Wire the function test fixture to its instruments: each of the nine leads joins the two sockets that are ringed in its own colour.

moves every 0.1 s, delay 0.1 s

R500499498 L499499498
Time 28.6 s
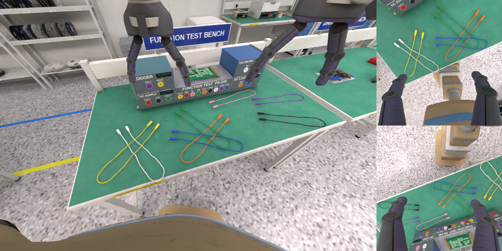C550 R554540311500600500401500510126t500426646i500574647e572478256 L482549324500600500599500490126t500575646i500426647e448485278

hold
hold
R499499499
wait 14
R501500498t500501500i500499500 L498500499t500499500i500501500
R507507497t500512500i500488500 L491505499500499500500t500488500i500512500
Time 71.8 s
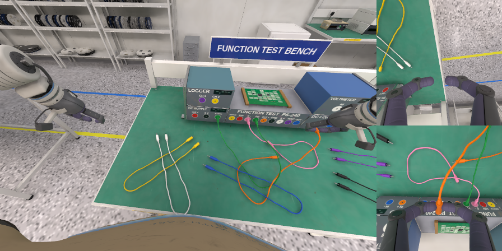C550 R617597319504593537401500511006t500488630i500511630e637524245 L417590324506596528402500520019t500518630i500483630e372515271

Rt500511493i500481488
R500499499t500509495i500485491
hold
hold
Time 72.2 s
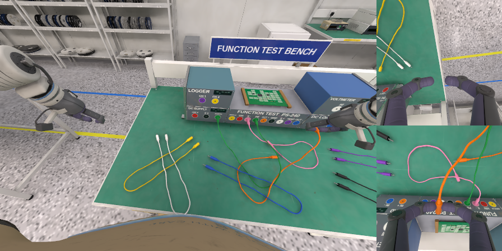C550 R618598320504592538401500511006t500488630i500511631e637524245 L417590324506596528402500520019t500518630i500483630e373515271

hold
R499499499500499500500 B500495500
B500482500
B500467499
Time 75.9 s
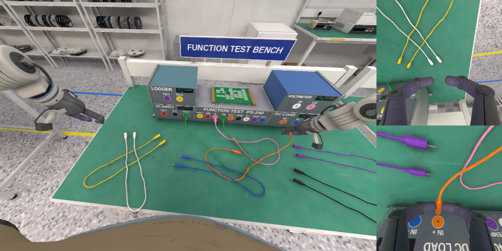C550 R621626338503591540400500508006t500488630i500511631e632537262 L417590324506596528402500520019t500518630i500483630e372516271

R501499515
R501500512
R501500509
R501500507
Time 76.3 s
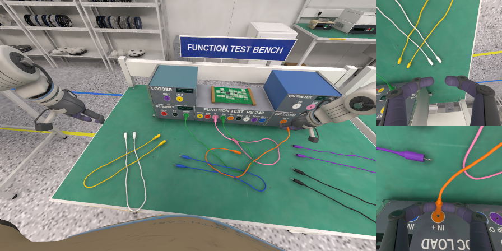C550 R621627344503592540400500507006t500488630i500511631e628538267 L417590324506596528402500520019t500518630i500483630e372516271

R500499506
R500498506
R501498505
R501498505t500510494i500483489
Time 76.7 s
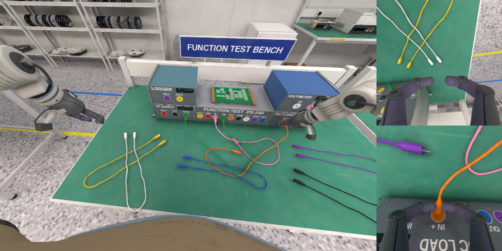C550 R621627347503592540400500507006t500488630i500511631e626539270 L417590324506596528402500520019t500518630i500483630e372516271

R501498506t500512493i500481487
R500497507t500513491i500478484
R500497506t500515490i500475482
R501497507t500517488i500473479
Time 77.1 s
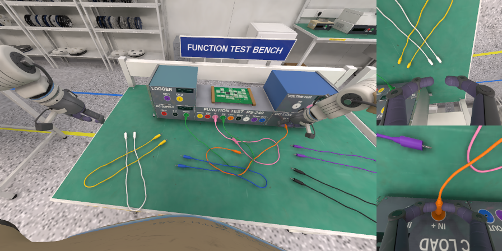C550 R622627349503592540400500507006t500488630i500511631e625539271 L417590325506596528402500520019t500518630i500483630e373516271

R501497508t500518487i500471476
R501497508
R501496509t500518487i500471477
R501497511
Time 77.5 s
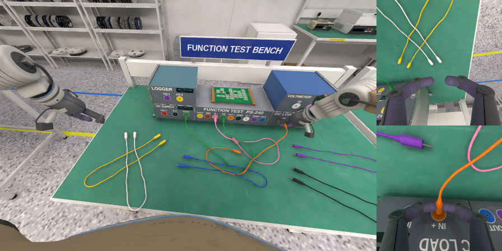C550 R622627350503592539400500507006t500488629i500511630e624539273 L417590325506596528402500520019t500518630i500483630e373516272

hold
R500498507
R500498505
R500497502
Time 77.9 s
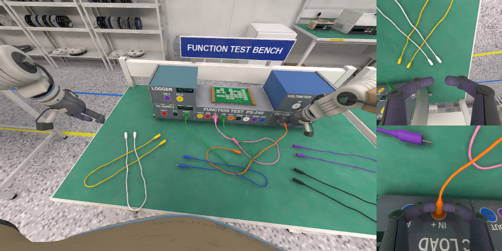C550 R622627351503592539400500507006t500488629i500511630e623540274 L417590325506596528402500520019t500518630i500483630e373516272

R500497501
hold
hold
R501498500t500514491i500477484
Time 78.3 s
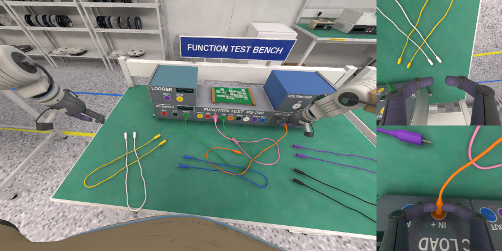C550 R622627351503592540400500507006t500488629i500511630e624540273 L417590325506596528402500520019t500518630i500483630e373515271

R502499499500500500500t500505497i500491496
Rt500499500i500501500
R502498499t500497500i500503500
R502496499t500494500i500504500
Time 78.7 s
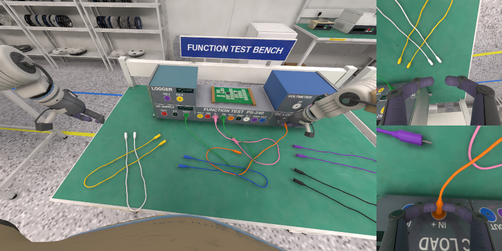C550 R622627350503592540400500507007t500488629i500512631e624539272 L417590325506596528402500520019t500518630i500483630e373516271

R501493497t500493501i500505500
R498488491t500497501i500504500
R494483485500498500500i500502500
R486475476499492500500
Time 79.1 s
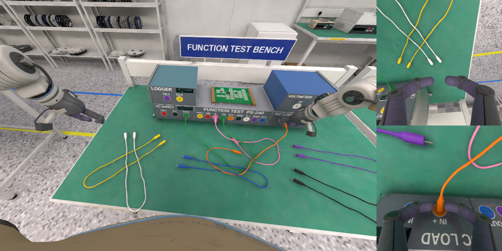C550 R622625349503592540400500508019t500481630i500517631e625538270 L417590324506596528402500520019t500518630i500483630e372516270

R476471469497486500500
R462476470496483500500
R448485475496481500500
R439492480497480500500i500499500
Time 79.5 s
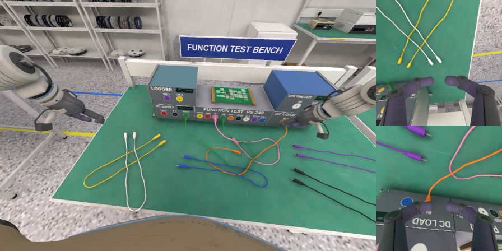C550 R612615339497593538400500491019t500482630i500518631e630532263 L417590324506596528402500520019t500518630i500483630e372516271

R436497483497479500500e486491516
R436499484497480501500
R435499484498480501500
R436499485499480502500
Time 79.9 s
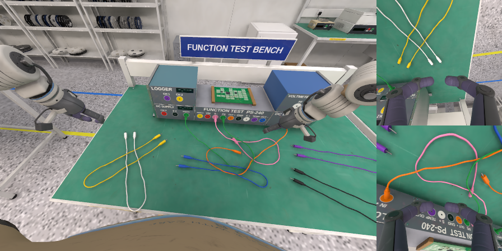C550 R586613331487594532407500463018t500482630i500517631e626528268 L417590324506596528402500520019t500518630i500483630e373515271

R438500485499480502500
R437499485500480502500e474498523
R438499484501480503500e472498522
R438499484501480503500e469500522
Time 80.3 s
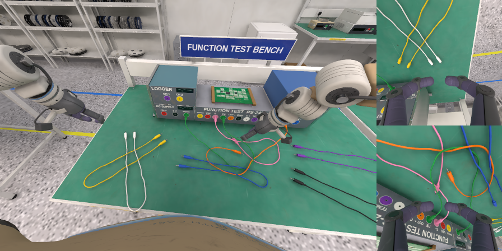C550 R559613325477594526422498438018t500482630i500517631e616528277 L417590324506596528402500520019t500518630i500483630e373515271

R439500485501480503500e466502522
R438500485502481503500
R439499485502481504500
R439500485502481504500
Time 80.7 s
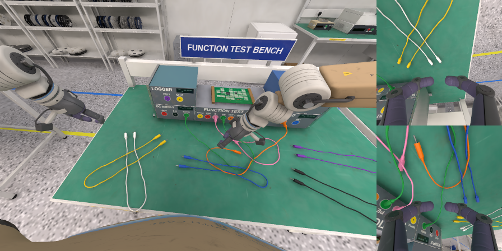C550 R536614320469593520440497420018t500482630i500517631e602528287 L417590324506596528402500520019t500518630i500483630e373516271

R442504486503481504500
R450511487504483504500e466512511
R460519489503486504500
R477523493502490503500
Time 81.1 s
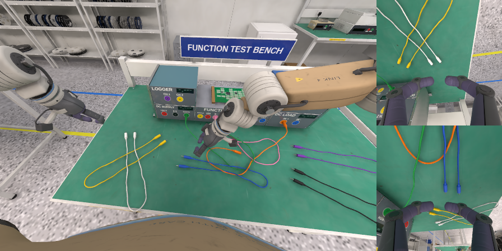C550 R508616313459590513467498406018t500482630i500517631e586532293 L417590324506596528402500520019t500518630i500483630e373515271

R492522497502494502500
R500514499
hold
hold
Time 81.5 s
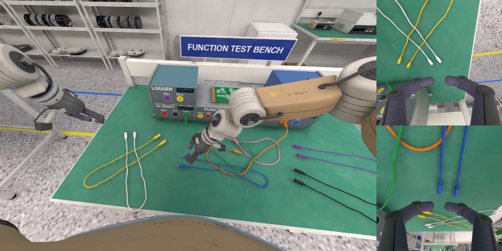C550 R501625312455589511477500403018t500482630i500517631e582538294 L418590324506596528402500520019t500518630i500483630e373515271

hold
hold
hold
R503498498
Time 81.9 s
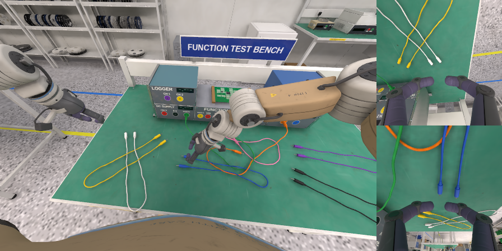C550 R502625312455589511476500403018t500482630i500517631e582539294 L418590324506596528402500520019t500518630i500483630e373515271

hold
hold
hold
R500510499
